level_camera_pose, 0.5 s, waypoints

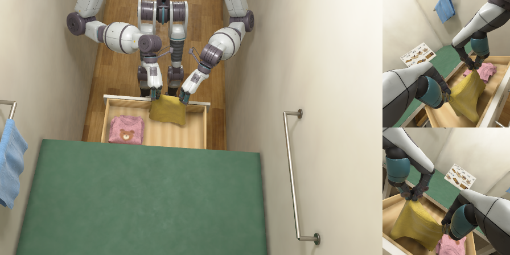R -5 1477 921, 3 97 -23, 9 -23 -97, 0, tips 17 43 152, 27 59 153, 7 58 153. L 133 1477 915, -13 98 -15, 47 20 86, 0, tips 20 -54 151, 29 -68 155, 6 -63 152. Base. Camera 2385, 10 88 46, 99 -11 0
R499869480503597477509477403000t500500500i500500500m500500500 L533869479487598485547520586000t500500500i500500500m500500500 B500500500

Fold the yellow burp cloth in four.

R499871483503597477509477403000t507525491i502485493m500495497 L533871482t503481492i499519492m500502499
